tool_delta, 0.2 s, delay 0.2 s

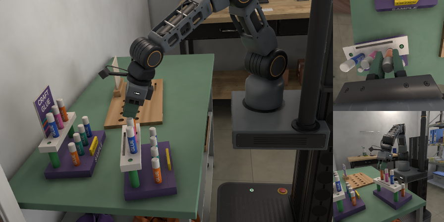R -158 476 855, -39 92 -2, -8 -1 100, 20. Base. Camera 678, -5 49 87, 100 10 0

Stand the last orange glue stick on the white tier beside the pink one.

R496500509500500500497 B500500500
